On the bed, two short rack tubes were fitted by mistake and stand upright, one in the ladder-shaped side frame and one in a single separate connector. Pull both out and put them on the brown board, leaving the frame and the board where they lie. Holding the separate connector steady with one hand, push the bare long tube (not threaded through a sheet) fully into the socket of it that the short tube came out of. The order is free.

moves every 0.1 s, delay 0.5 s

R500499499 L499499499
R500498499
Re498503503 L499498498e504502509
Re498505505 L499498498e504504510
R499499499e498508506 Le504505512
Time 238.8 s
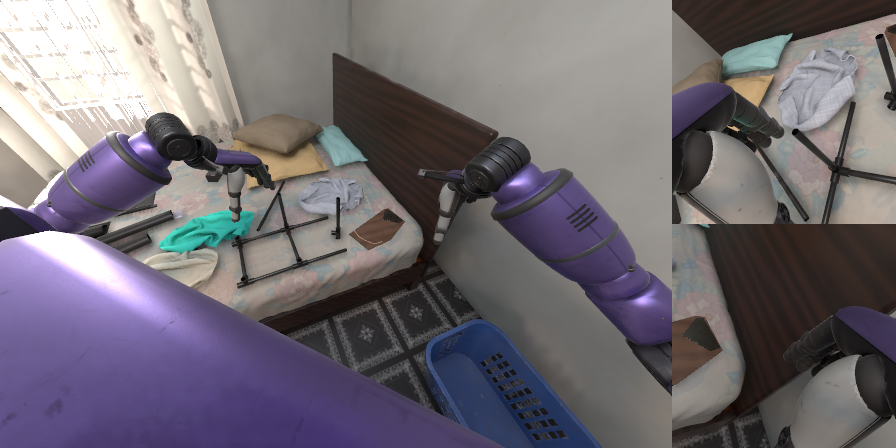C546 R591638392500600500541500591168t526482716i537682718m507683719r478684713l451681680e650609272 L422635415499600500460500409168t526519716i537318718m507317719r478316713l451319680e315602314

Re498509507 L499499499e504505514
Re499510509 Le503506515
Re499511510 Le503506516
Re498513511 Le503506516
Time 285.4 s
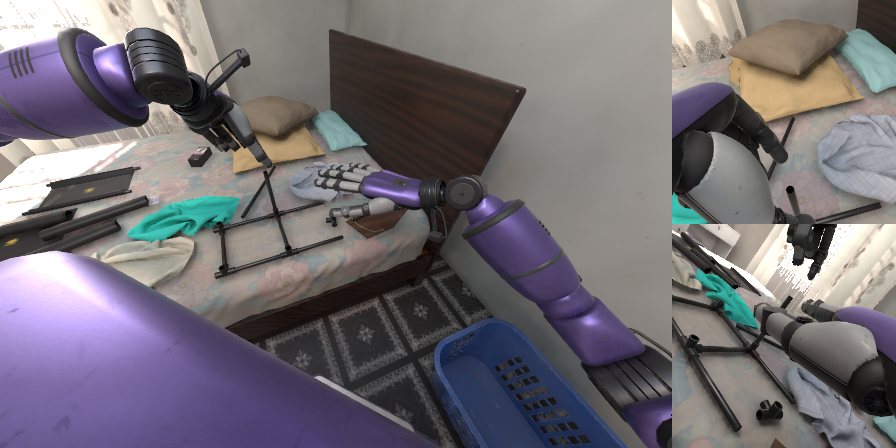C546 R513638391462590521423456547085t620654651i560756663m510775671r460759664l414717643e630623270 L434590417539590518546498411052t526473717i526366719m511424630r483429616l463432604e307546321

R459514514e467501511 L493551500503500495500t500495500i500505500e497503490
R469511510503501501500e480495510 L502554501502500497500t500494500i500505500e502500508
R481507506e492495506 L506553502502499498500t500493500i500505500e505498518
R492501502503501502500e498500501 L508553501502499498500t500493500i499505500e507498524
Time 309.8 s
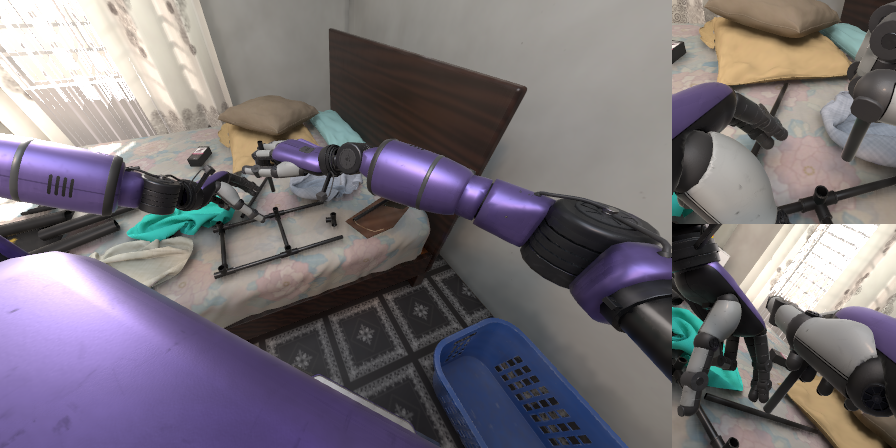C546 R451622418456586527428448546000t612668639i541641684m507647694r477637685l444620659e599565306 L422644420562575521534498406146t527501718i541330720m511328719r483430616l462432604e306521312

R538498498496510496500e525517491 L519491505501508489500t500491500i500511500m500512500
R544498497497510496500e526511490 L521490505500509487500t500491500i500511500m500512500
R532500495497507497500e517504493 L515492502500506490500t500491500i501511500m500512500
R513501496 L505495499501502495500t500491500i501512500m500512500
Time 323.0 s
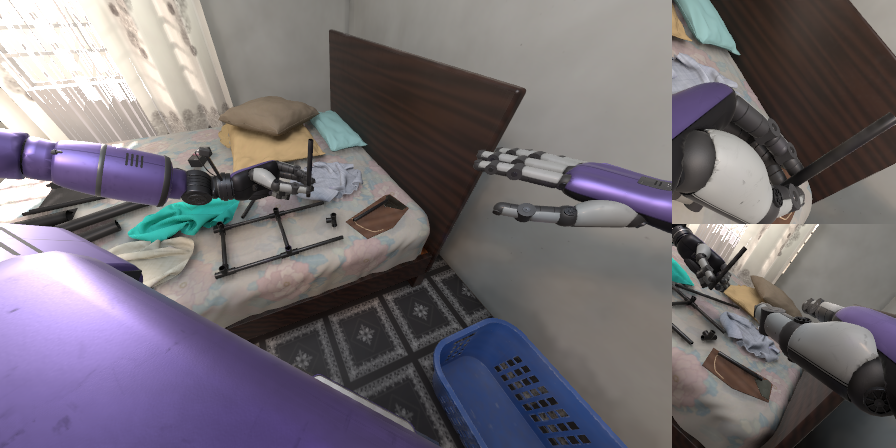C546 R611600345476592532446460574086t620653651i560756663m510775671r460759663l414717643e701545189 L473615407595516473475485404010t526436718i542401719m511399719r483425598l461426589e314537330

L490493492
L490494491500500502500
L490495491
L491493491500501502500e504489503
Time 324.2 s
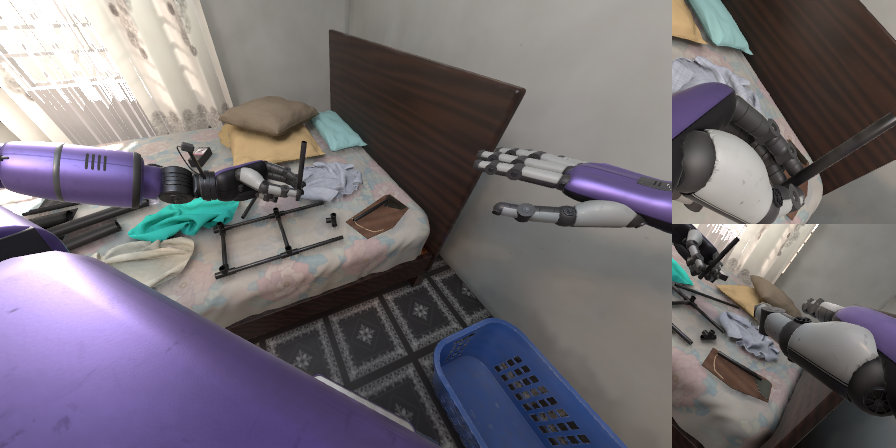C546 R611600345476591532446460574086t620653651i560756663m510775671r460759663l414717643e701545189 L466612398594524475480482404010t526436718i542401719m511399719r483425598l461426589e306533317

L492495489500500502500
L492495489500500503500
L493496489500500503500
L498497490500499505500
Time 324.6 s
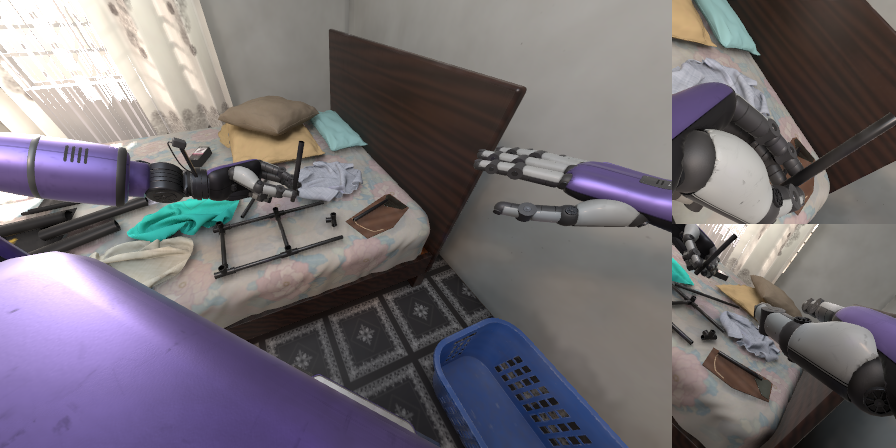C546 R611599345476591532446460574086t620653651i560756663m510775671r460759663l414717643e701545188 L463610395593529477483480404010t526436718i542401719m511399719r483425598l461426589e305526312

L502500491499498508500
L506500490499497509500
L509501492499496509500
L516504498499496510500
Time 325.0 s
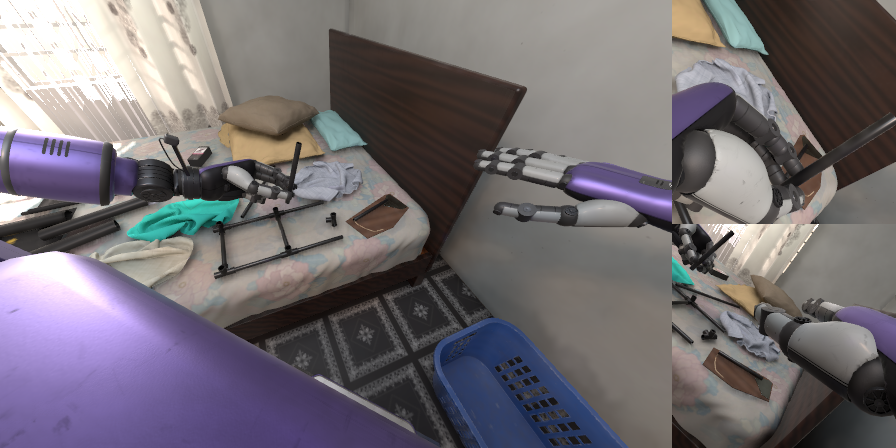C546 R610600345476591532446460574086t620653651i560756663m510775671r460759663l414717643e701545188 L460609391592533479486479403010t526436718i542401719m511399719r483425598l461426589e304520308

L524507502499496511500
L525510503499496510500
L521508503500496508500
L520506504500497507500
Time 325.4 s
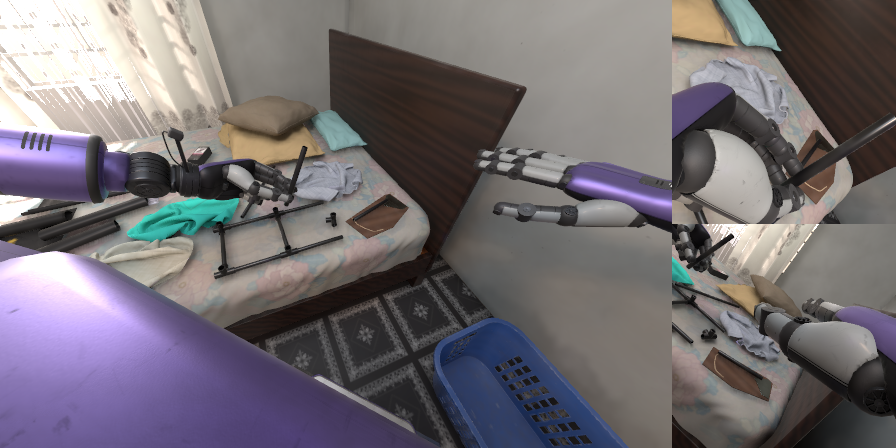C546 R610600345476591532446460574086t620653651i560756663m510775671r460759663l414717643e701545188 L461610390589543483494475403010t526436718i542401719m511399719r483425598l461426589e300525304

L522506504500497507500t505476493e526580535
L523507504500497507500e533571538
L525506504500497508500e540563542
L525507505499496508500
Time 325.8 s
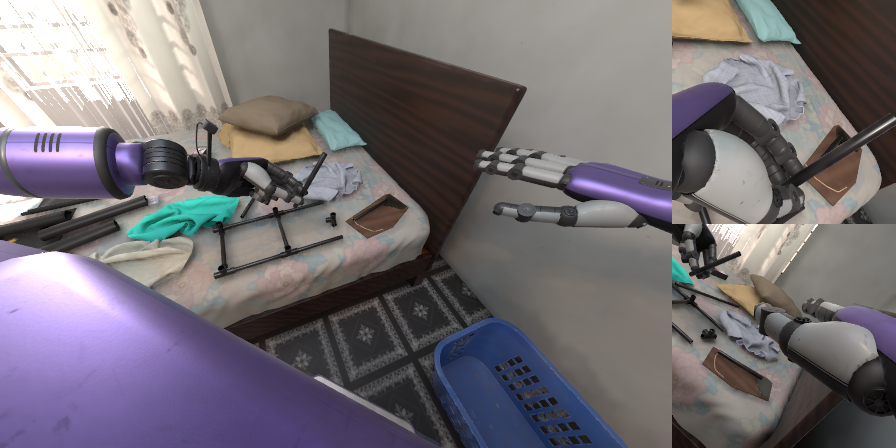C546 R610599344476591533446459574086t620653651i560756663m510775671r460759663l414717643e701545188 L471614392581557489505473404010t526436718i542401719m511399719r483425598l461426589e303546313

L526507506499496508500
L527508505499497509500
L528508506499497511500
L529508507499496511500
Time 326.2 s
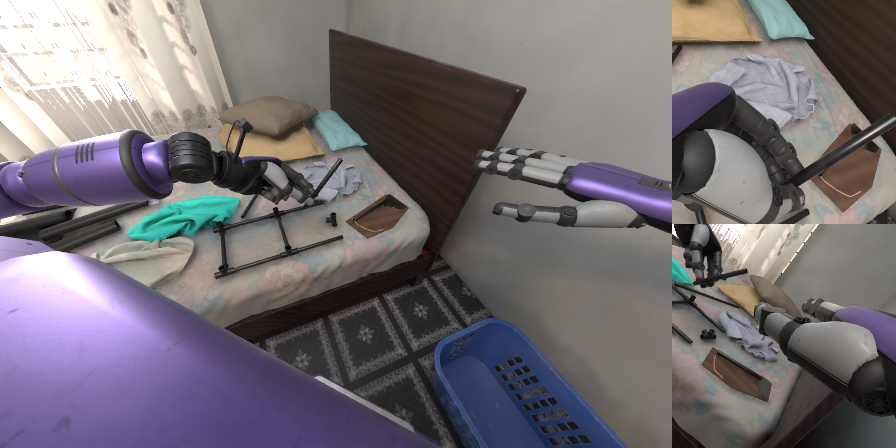C546 R611600345476591533446459574086t620653651i560756663m510775671r460759663l414717643e701545188 L479618395574567492515473405010t526436718i542401719m511399719r483425598l461426589e314573328

L531509506499495511500
L532510507499495512500
L534511508499495513500
L536511509499494514500e579506533
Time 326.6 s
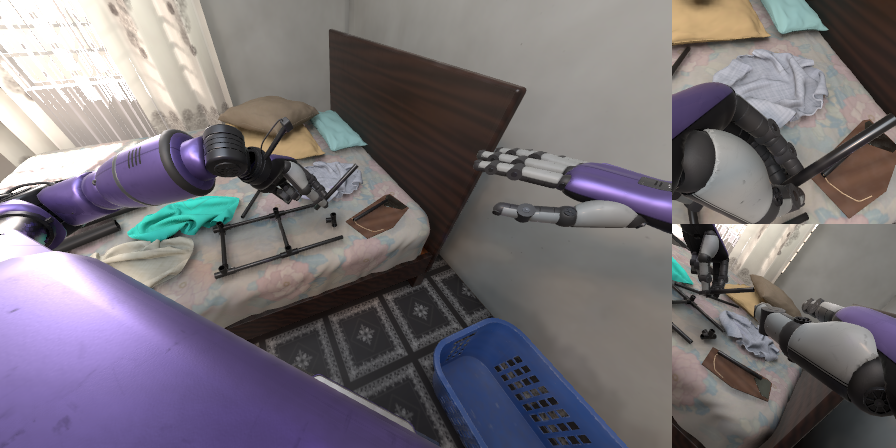C546 R611600345476591533446459574086t620653651i560756663m510775671r460759663l414717643e701545188 L489623398564577496525474407010t526436718i542401719m511399719r483425598l461426589e335591345

L537511509499494515500e580500529
L539512509499494515500e580493526
L540513509499494515500e577480524
L537513509500494514500e569470521
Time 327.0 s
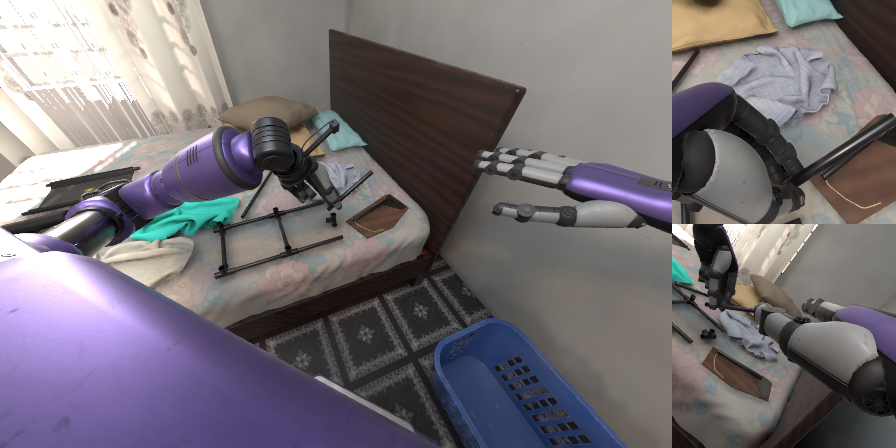C546 R611600345476591533446460574086t620653651i560756663m510775671r460759663l414717643e701545188 L501628402550587498537477410010t526436718i542401719m511399719r483425598l461426589e364599360

L534509508500495513500e560460518
L531510508500495512500e558456514
L534511510500494512500e563455508
L534513510500494512500e568460501
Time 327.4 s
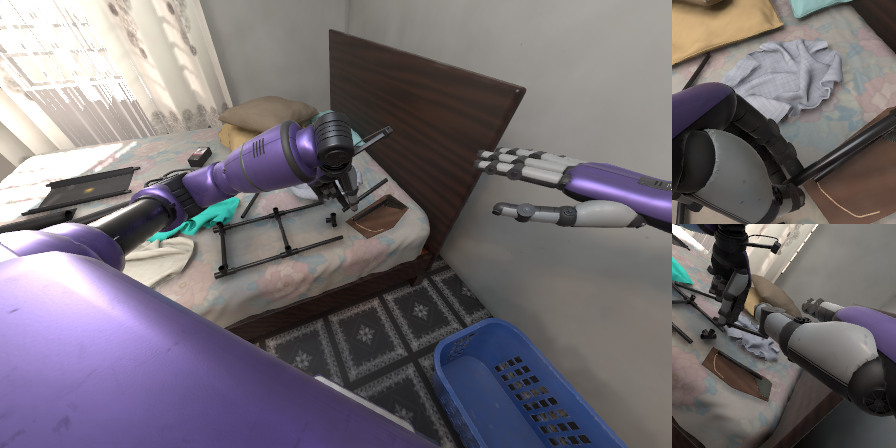C546 R611600345476592532446460574086t620653651i560756663m510775671r460759663l414717643e701545188 L516634407529596498550483415010t526436718i542401719m511399719r483425598l461426589e397594372

L527517508500496509500e557469497
L518523505501498505500e539480496
L508528503502500501500e520487498
L502528501e507489500
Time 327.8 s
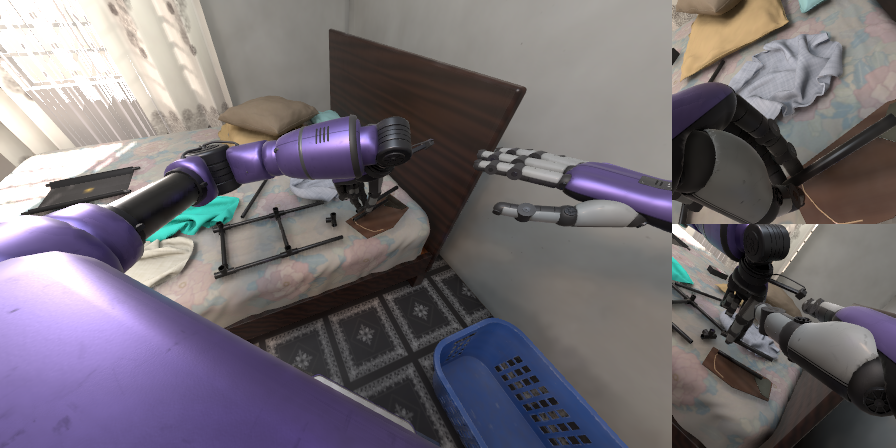C546 R611600345476592532446460574086t620653651i560756663m510775671r460759663l414717643e701545188 L529640411508600498560493421010t526436718i542401719m511399719r483425598l461426589e425575378

L499521500e502493500
L498514500t506476492i497515495e501499500
L499511500500500498500e503505499
L499511499
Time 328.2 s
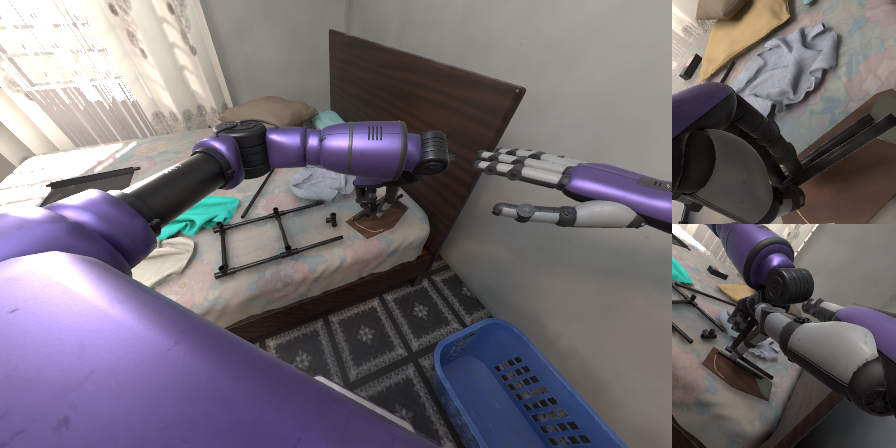C546 R610600345476592532446460574086t620653651i560756663m510775671r460759663l414717643e700545188 L537651413495600497565501424010t526436718i542401719m511399719r483425598l461426589e444563377

L499506499
hold
hold
L500499499
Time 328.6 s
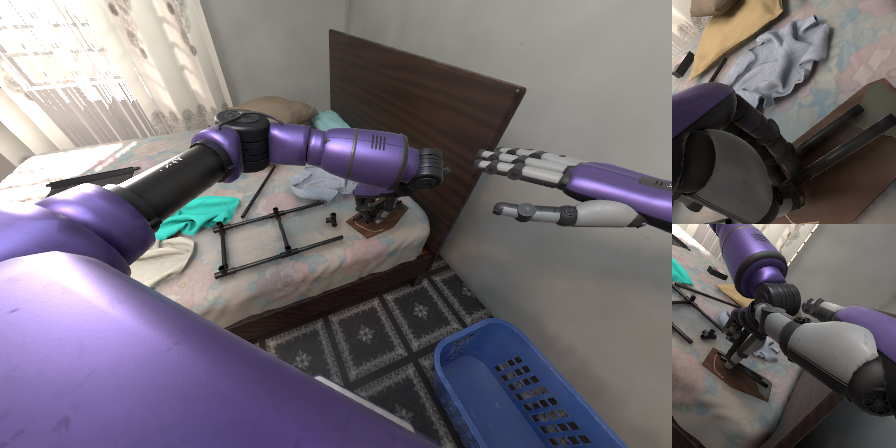C546 R611600345476591532446460574086t620653651i560756663m510775671r460759663l414717643e701545188 L537659414497600498565500424010t526436718i542401719m511399718r483425598l461426589e444560377

hold
hold
L500499499
L501499499
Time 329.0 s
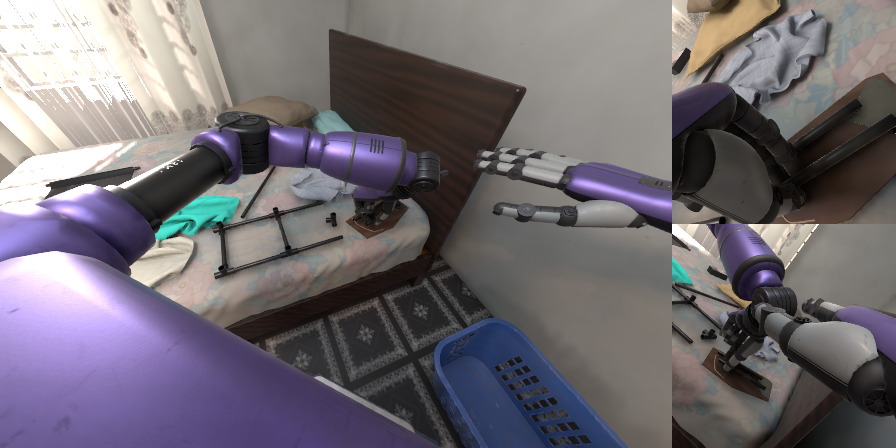C546 R611600345476591532446460574086t620653651i560756663m510775671r460759663l414717643e701545188 L537661414498600498565500424010t526436718i542401719m511399718r483425598l461426589e443561377

Li497515494m499509497
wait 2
L499500499
L499502499t504481494i497511496m500506497
Lt501494498i499504499m500502499
Lt500501500i500499500m500499500
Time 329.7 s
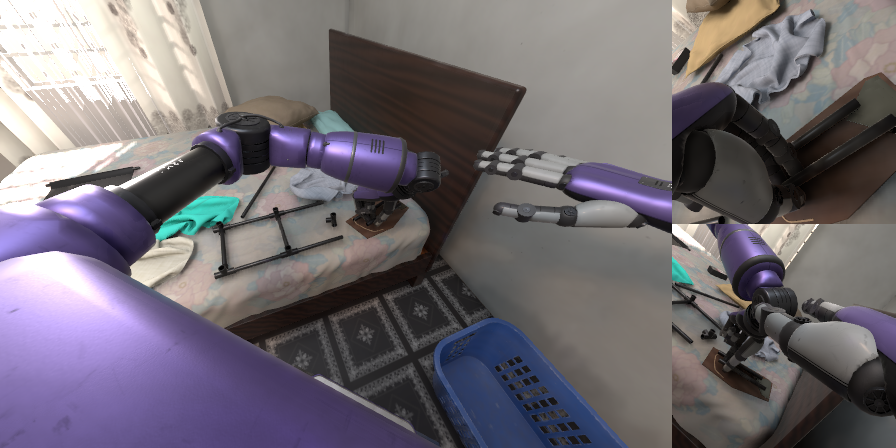C546 R611600345476591532446460574086t620653651i560756663m510775671r460759663l414717643e701545188 L537661414497600498565500424010t526436718i542401719m511399719r483425598l461426589e444561377

Lt500502500i500498500m500498500
Lt500503500i500497500m500497500
Lt500505500i500497500m500496500
Lt500508500i500495500m500494500r500504505l501503506
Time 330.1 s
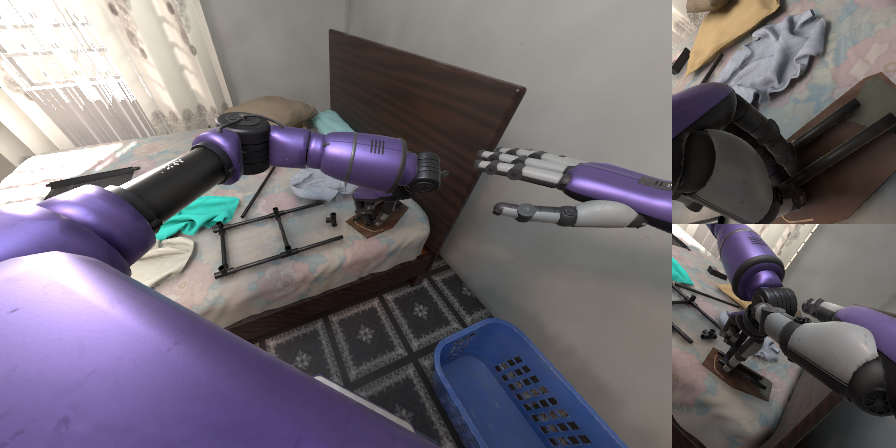C546 R611600345476591532446459574086t620653651i560756663m510775671r460759663l414717643e701545188 L537661414498600498565500424010t526436718i541401719m511399719r483425598l461426589e443562377

Li500494500m500497500r500504511l500502505
Lt500506500i500494500m501500500r501504511l501503510
Lm500502500r500501504l500501506
L500500498t501503500m500501500r500500504l500500505
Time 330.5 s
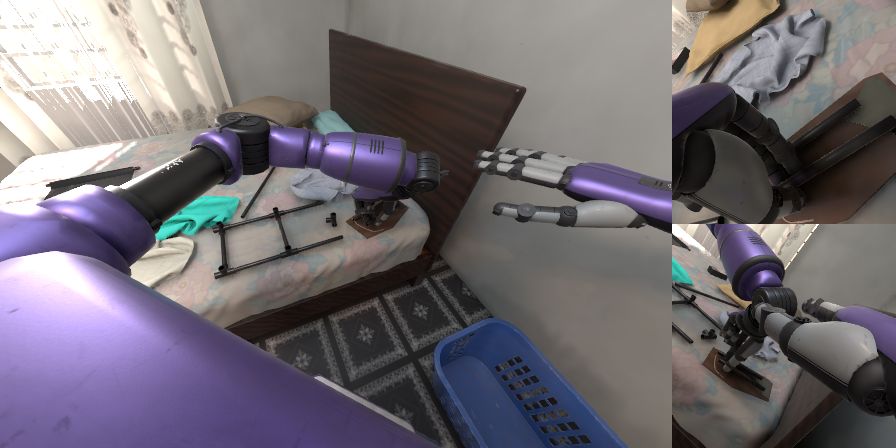C546 R611600345476591532446460574086t620653651i560756663m510775671r460759663l414717643e701545188 L537661414498600498565500424015t526438718i541398719m511396719r483425598l461426589e443562377

L500493498t501499500i500499500r499500506l501501506
L500483499t501493499i500503500m500503499r499500503l502501502e507487499
L500472500t501486497i499506499m500505498r499499496l502500497e508474500
L500467499t501484496i499508498m500507497r500500495e508469499
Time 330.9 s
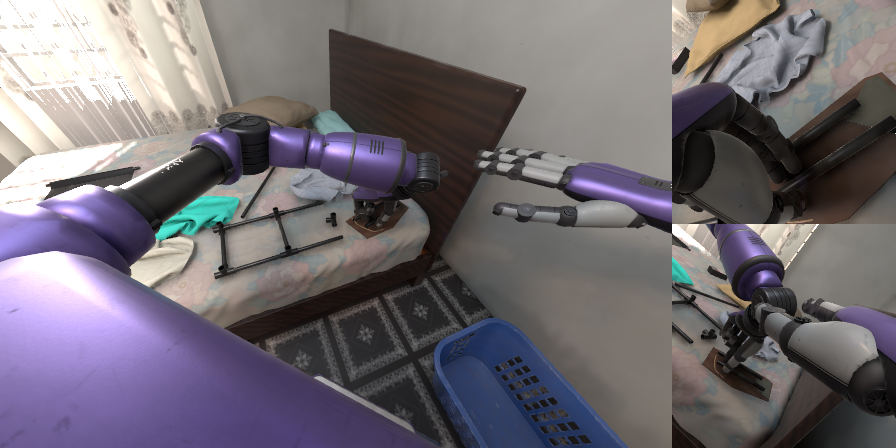C546 R611600345476591532446460574086t620653651i560756663m510775671r460759663l414717643e701545188 L537661414498600498565500424025t526444717i541392719m511393719r483430609l462430597e443562377

L499473499t499503501i500499500m500498501r500500504l500501503e509472498
L499481500t499510503i501497501m500495502r500500504l500501503e509483498
L499490499r500500504l500500503
Lr500500502l501500502
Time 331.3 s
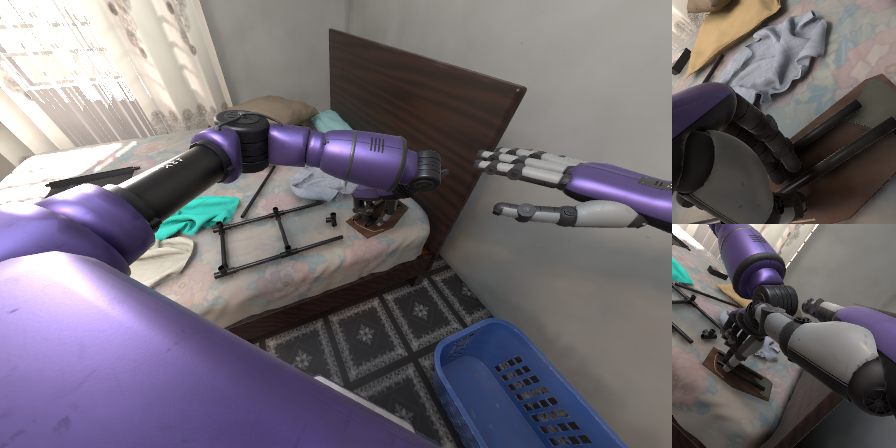C546 R610600345476591532446460574086t620653651i560756663m510775671r460759663l414717643e701545188 L537657414498600499564500424021t527441717i541393719m511395719r482430613l463431602e443555378

hold
Lt500501500
L500499499i500499500
Lt500509502i500489503m499505496
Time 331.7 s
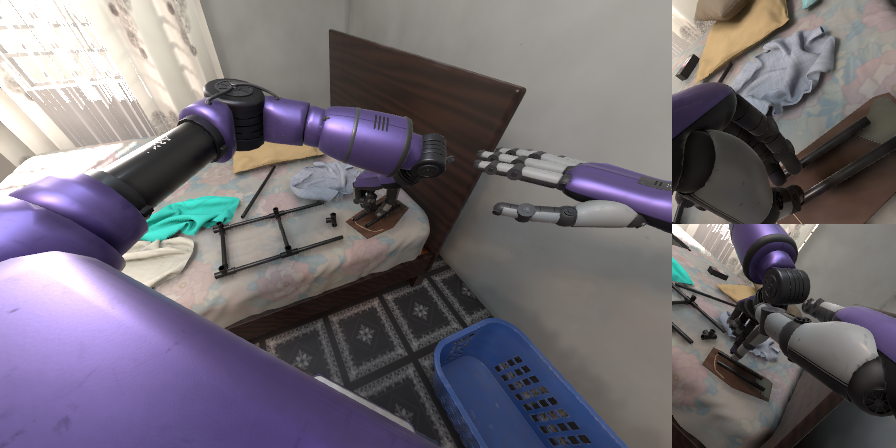C546 R611600345476591532446460574086t620653651i560756663m510775671r460759663l414717643e701545188 L537647414498600499565500424020t526440717i541394719m511395719r483430614l462431602e444544378

Lt499531505i497468506m498524475
Lt500552503i491442502m499534441
Lt501557498i487442496m501522426
Lt501539495i489463493m502503444
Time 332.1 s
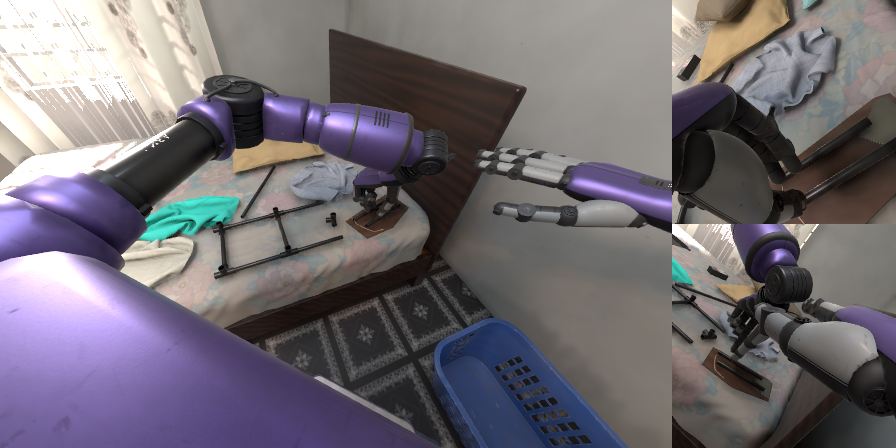C546 R611600345476591532446460574086t620653651i560756663m510775671r460759663l414717643e701545188 L537646413498600498565500424022t526442717i542394719m511394719r483430616l463431604e444544378

Lt500525495i493483495m501496474
Li498494498
Lm500500498
hold
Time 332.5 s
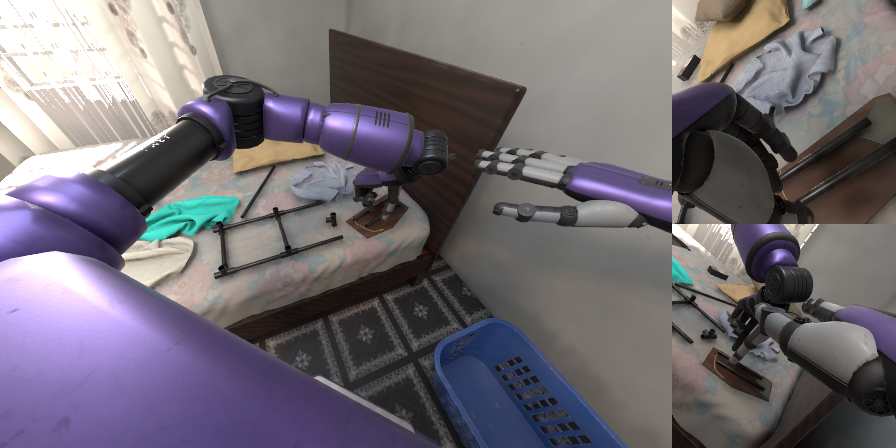C546 R610600345476591532446460574086t620653651i560756663m510775671r460759663l414717643e701545188 L537646413497600498565500424072t526484722i536345724m509426672r483430616l463431604e444544378

Ri500499501
Rt508480514i494490514m499483518r500496505
Rt505435542i481468534m497408550r504453538l504483518
Rt467382563i478444546m498332518r515365539l521425540
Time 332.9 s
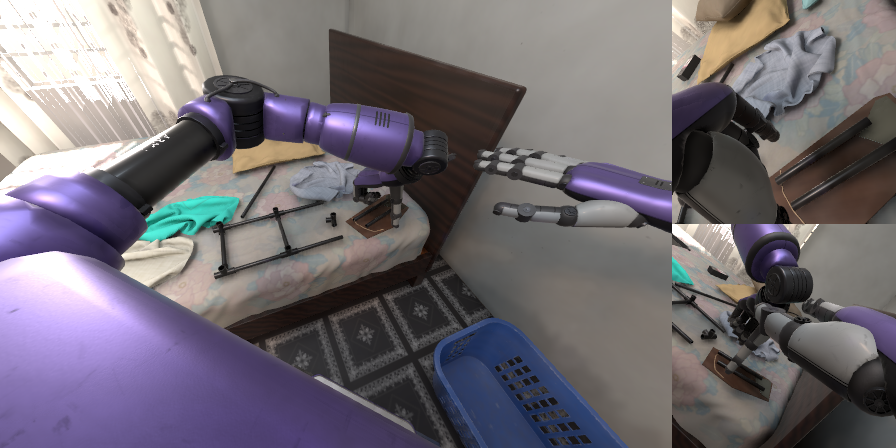C546 R611600345476591532446460574086t620653651i560756663m510775671r460759663l414717643e701545188 L537646413498600498565500424121t526518716i527318718m511424631r483430616l463431604e444544378

Rt408362550i481447536m502335443r521327473l542369507
Rt416400522i486469516m504406413r516376416l542380443
R499498499t450449499i491481507m503475443r507453425l512433430
Rt483480495r501494471l509487456
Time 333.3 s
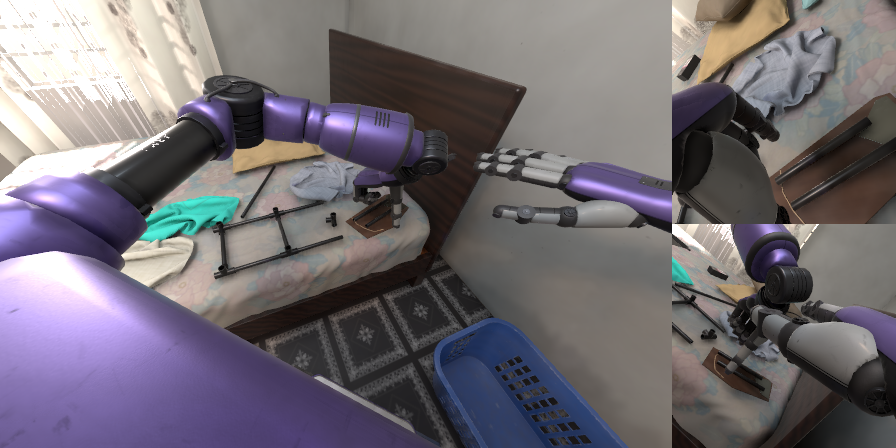C546 R611600345476592532446460574088t628628669i551743679m508743701r461745678l415713649e701545188 L537646413498600498565500424121t526519716i527318717m511424631r483430616l463431604e444544378

Rt486492497m500499495r500499489l505501487
Ri499498501m500500497r500501492l503501493
hold
Rt499499500
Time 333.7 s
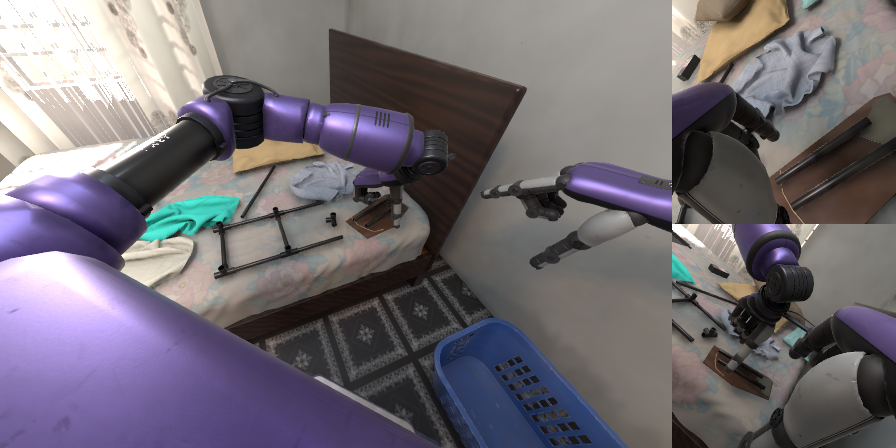C546 R611600344476592532446460574117t540490719i528689715m510577635r482571628l458567619e701545188 L537646413498600498565500424121t526519716i527318717m511424631r483430616l463431604e444544378

hold
R495501503t501515502i500492502 L494497501500499500500t500486502i499515502
R487505509498501502500t500517502i500489502 L485492506500498500500t500482502i499518502e495498501
R477510516495503504500i500488501 L473487511500496500500t500485501i500515501e487484502
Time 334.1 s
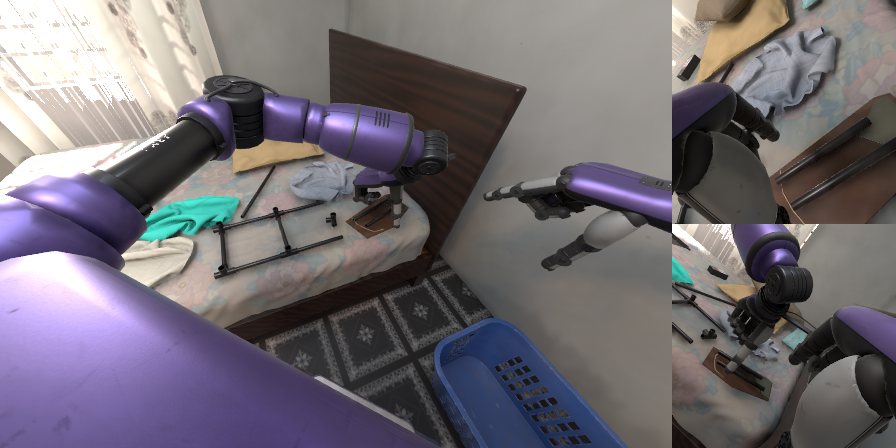C546 R611600345476591532446460574121t526482716i526683717m511576630r483570616l463568605e701545188 L537646413498600498565500424121t526519716i527318717m511424631r483430616l463431604e444544378

R468514523494504505500t500510500i500488500 L463482516500494500500t500490500i500511500e478482503
R462516527494504506500t500511500i500488500 L456481519499493500500t500489500i500511500e471489504
R461516529494504506500t500511500i500488500 L452482521499492500500t500489500i500511500e468495504
R461517529494505506500t500510500i500488500 L451485521499492501500t500490500i500511500e469499503
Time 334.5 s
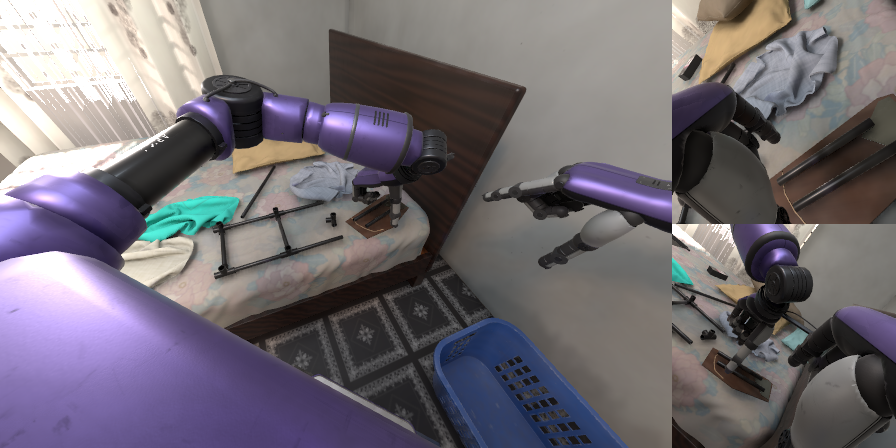C546 R608601346474592531447460575105t527494718i526674719m511576630r483570616l463568605e700545191 L534645415497600498566500425102t526506718i526332720m511424631r483430616l463431604e442543378

R461517529495506506500t500510500i500488500 L451488521499492501500t500490500i500511500e471501502
R460517529496506506500t500509500i500488500 L450493521499491502500t500491500i500511500e474503501
R461518528495505506500t500509500i500488500 L449497521500491502500t500491500i500512500e475506501
R461518529495505507500t500509500i500488500 L450498521500491502500t500491500i500512499e478509501
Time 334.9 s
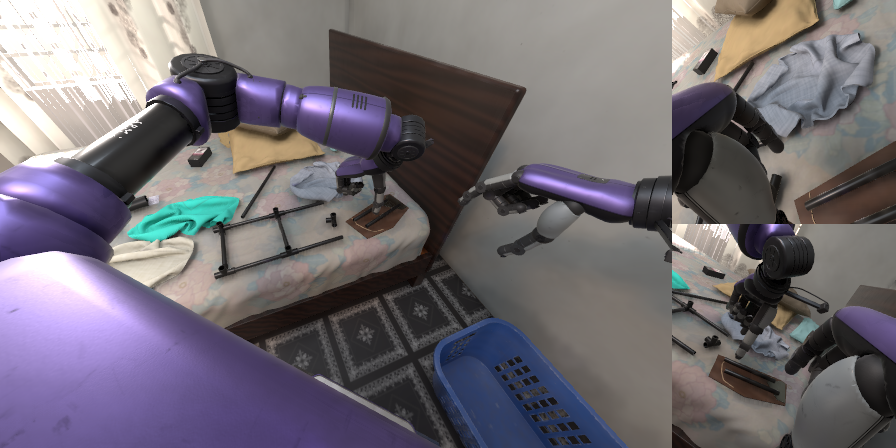C546 R593608357467592521455465582084t526507718i526658719m511576630r483570616l463568605e698544212 L517639422499600499572500431080t526492718i526347720m511424631r483430616l463431604e427535380

R461517529495506507500t500509500i500488500 L450498522500491502500t500490500i500512491e479509500
R461516529496506507500t500509500i500488500 L450498522500491501500t500490500i501512485e480506499
R462516529496506506500t500509500i500488500 L450498521500491501500t500490494i502511481e480505498
R462519529496506506500t500510500i500488500 L450500521500491501500t500490488i502510488e481507498
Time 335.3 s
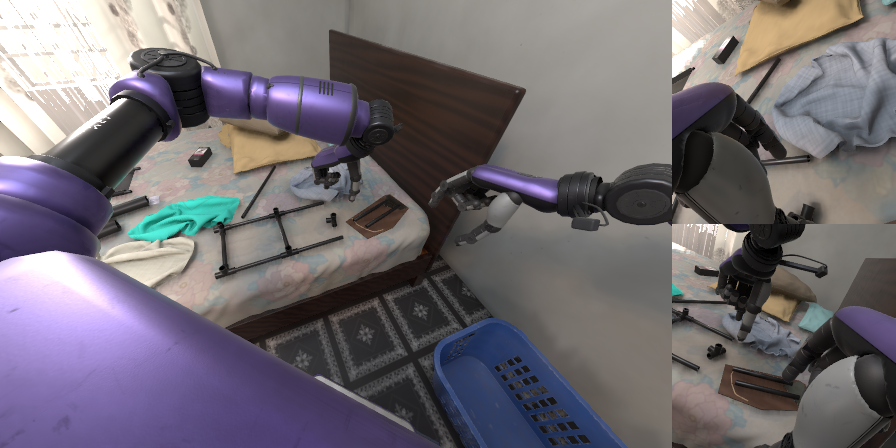C546 R575617370460591512463472589064t526519718i526642719m511576630r483570616l463568605e690544234 L496636432500600499580499440061t526480718i526362720m511424631r483430616l463431604e409533380

R462519530496507506500t500511500i500488500 L450500521501491502500t501491484i502510494e484508498
R462519529495507507500t500511500i500488500 L450499521501492502500t500497493i501509499e485509498
R462517530495507507500t500512500i499494500 L450498521501492501500t501497495i501506500e487506498
R462519529495507506500t500514500i500494500 L450499520500491501500t502489493i500503500
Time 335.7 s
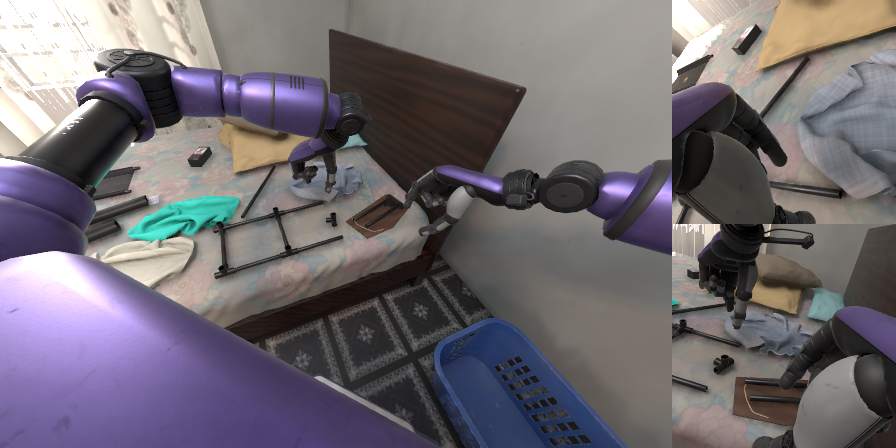C546 R558624382451587504471480594045t526530718i527627720m511576630r483570616l463568605e680548254 L474635441501600499587499451039t527467717i528379704m511424631r483430616l463431604e395534379

R462519530496507506500t500504499i500495499r500500499l501500499 L451499520501491501500t502488492
R462519529496507506500t501509497i502486497m499500496r500501496l501501496e461526531 L451501520501492502500t501491495e493509499
R462518530496507506500t500502499i501497499m499500500r500500499l501500500e459526529 L451506520501492501500t500495499e496509500
R463518530496508506500t500510498i501493498m499500498r500501498l500500498e458527527 L454514519501493501500t500505501i501505498m500499499r500500499l500500499e498513501
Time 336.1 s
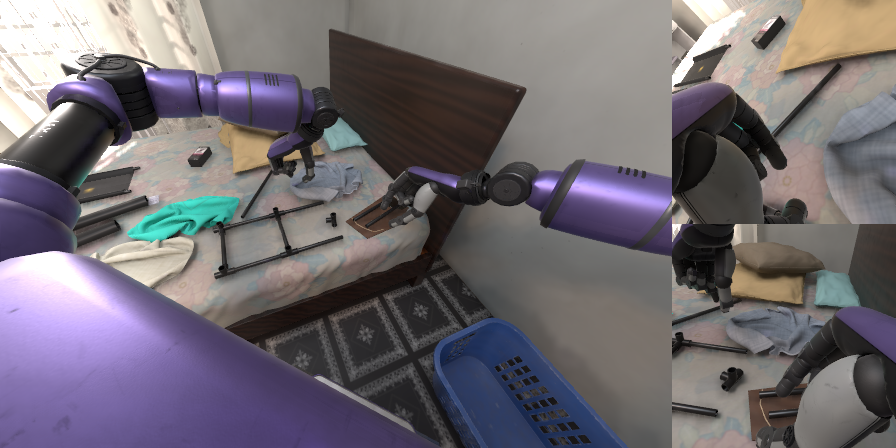C546 R541633394442581497479489597024t526544718i527614720m511576630r483570616l463568605e666555270 L452635451501600499593499463026t527459704i530389698m511424630r483430616l463431604e382535376

R465520528496508506500t501515497i502489497m500500495r500500495l500501496e457527524 L456523518502494501500t500498500i500501500m500499500r500499500l500501500e499518503
R470516524497507505500t501517496i503485496m499500494l501501496 L461529516502495502500r500500501e504520503
R478510518499506503500t499494502i499507502m499500504r500500503l501499503 L464530514502496502500r500500501l501500500e507520504
R487505510500505502500t498486504i498516504m499499506r500500504 L471527511502497501500
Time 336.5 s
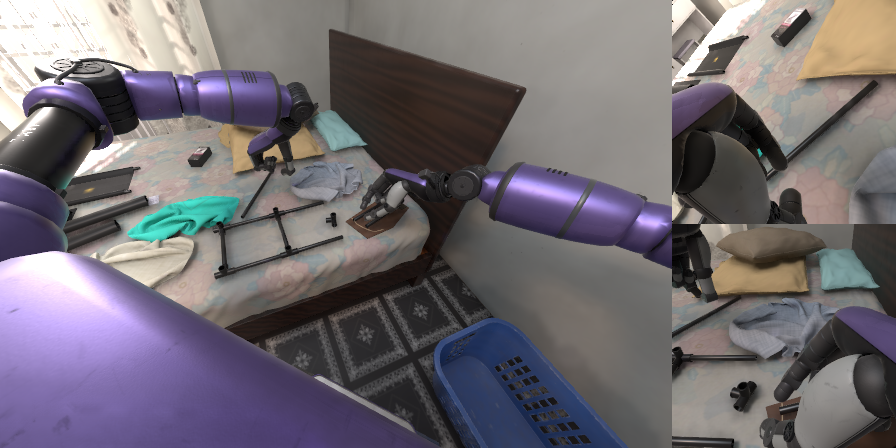C546 R523640407434575491485498599009t527555716i529604718m510576627r483570614l463569602e650566284 L431637460501600499597499474013t529447696i530390698m511424630r483430616l463431604e373536374

R495501504t499487504i499515504m499500504r500500504l500500503 L479520509503498501500
Ri500506501m499500501r500500502l500500502 L488511504502499501500
Rm499500501l500500501 L496503501
Ri501501500 L500499499502500501500
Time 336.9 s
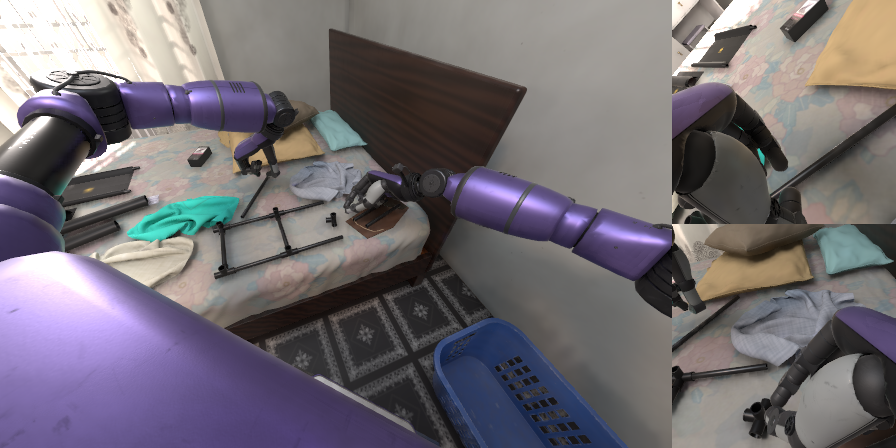C546 R509647417428568488490506599000t528567714i531595716m509576624r483570611l463569600e635574292 L413649467501600498598499482012t529445696i530391698m511424630r483430616l463432604e369542373

Rm499500500
Ri500501501
hold
Rm499500500
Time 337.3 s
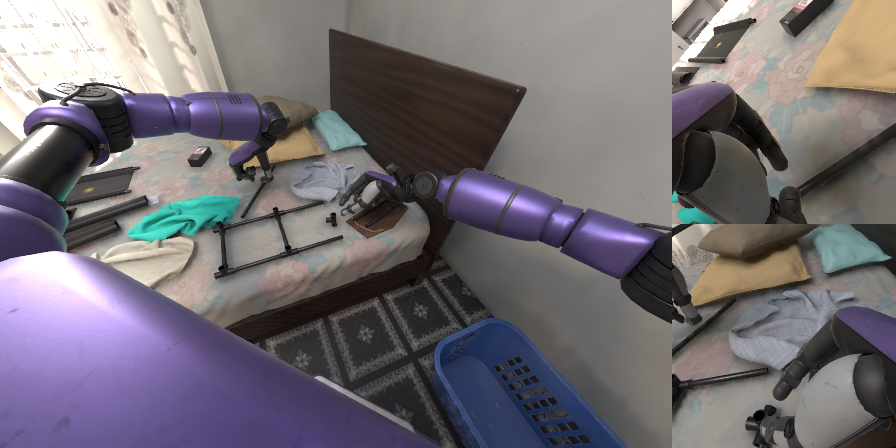C546 R508648418427568491493506600011t526554718i530608719m509576630r483570616l463568604e634574292 L407655470501600499599499484012t529445696i530391698m511424630r483430616l463432604e367545372

R500498500
Ri500500499m499500500
Rm498500500
Ri501501500
